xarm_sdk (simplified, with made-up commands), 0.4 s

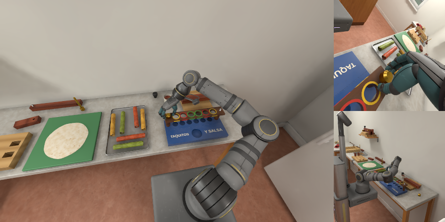R 414 65 110, -1 0 -100, -18 98 0, 34, tips 12 16 104, 17 62 106, 4 62 105. Base. Head -10 50. Camera 16 145 629, 63 -11 -77, -17 -99 0
arm.set_servo_cartesian([414.1, 65.2, 110.1, -179.9, -0.4, -169.4])
arm.set_gripper_position(353)
arm.move_thumb(12.2, 16.1, 104.4)
arm.move_index(17.5, 62.4, 105.6)
arm.move_middle(3.6, 62.0, 105.3)
base.move(0.0, 0.0, 0.0)
head.move(-9.9, 50.0)

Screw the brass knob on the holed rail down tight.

arm.set_servo_cartesian([414.9, 65.2, 109.6, -179.8, -0.1, -114.6])
arm.set_gripper_position(355)
arm.move_thumb(12.4, 16.1, 104.4)
arm.move_index(17.4, 62.6, 105.7)
base.move(0.0, -0.1, 0.0)
head.move(-9.8, 50.0)
